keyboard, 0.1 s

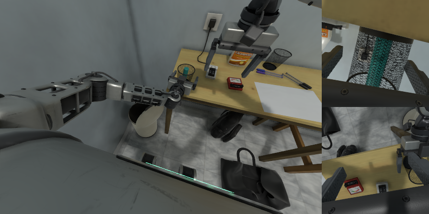R 214 229 298, 0 100 0, -96 0 29, 110. L 134 392 457, 42 15 90, -91 0 42, 110. Camera 1163, 0 84 55, 100 0 0

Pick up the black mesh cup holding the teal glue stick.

L> s1 x38
